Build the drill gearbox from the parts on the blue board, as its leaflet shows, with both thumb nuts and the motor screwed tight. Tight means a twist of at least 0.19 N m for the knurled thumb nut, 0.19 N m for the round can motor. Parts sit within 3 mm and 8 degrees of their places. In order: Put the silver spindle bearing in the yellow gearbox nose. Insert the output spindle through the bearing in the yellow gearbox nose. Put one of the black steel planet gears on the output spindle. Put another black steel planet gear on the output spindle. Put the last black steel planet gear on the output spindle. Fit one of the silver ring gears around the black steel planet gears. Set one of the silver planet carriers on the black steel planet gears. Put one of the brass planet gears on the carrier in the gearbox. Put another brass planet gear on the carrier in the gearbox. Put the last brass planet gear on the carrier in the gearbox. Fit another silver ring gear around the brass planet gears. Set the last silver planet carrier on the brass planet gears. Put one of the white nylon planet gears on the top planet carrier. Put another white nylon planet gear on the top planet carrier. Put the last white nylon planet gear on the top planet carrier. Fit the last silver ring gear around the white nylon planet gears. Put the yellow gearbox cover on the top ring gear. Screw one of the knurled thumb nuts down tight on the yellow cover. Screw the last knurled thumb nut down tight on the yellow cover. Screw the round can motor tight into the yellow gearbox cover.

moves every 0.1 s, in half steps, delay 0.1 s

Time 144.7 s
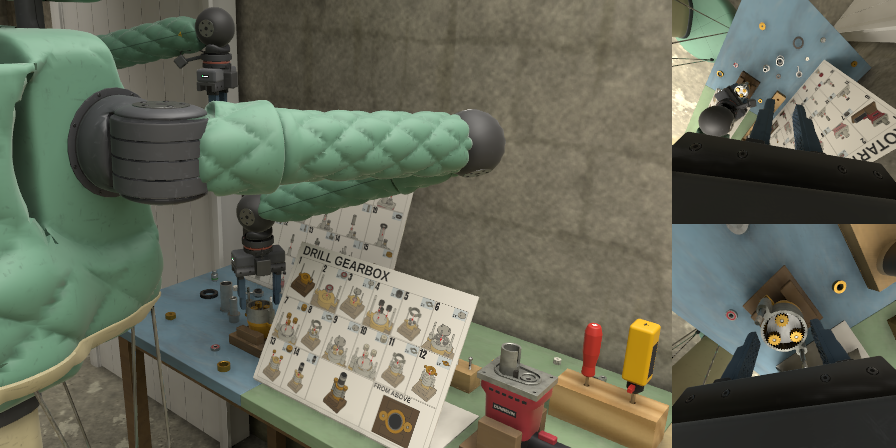C518 R461661604500600500593500536065e560557546 L434571653500600500531500595024e314543680

R518398503e513434478 Le510506501
R529394506e516426469
R543394505
R556398499
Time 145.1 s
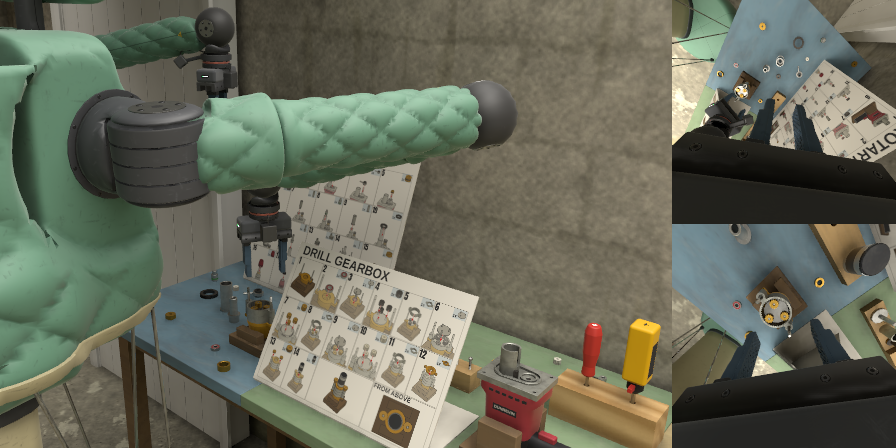C518 R465641605500600500593500536065e562544541 L433571653500600500531500595024e314543680

R568414485
R576420475e531458411
R581430461e531464400
R582442446e531476388
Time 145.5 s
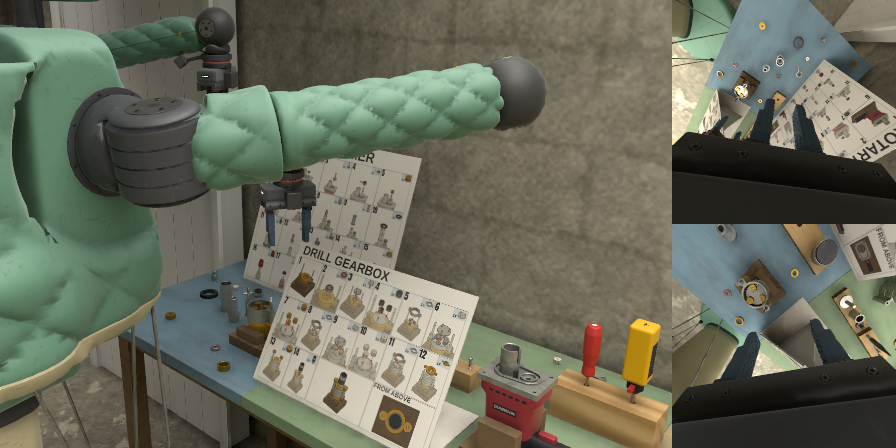C518 R479623602500600500593500536065e569532525 L434571653500600500531500595024e314543680

R580452435e526486384
R582458430e524494376
R579466425e521504371
R574474421e513510373
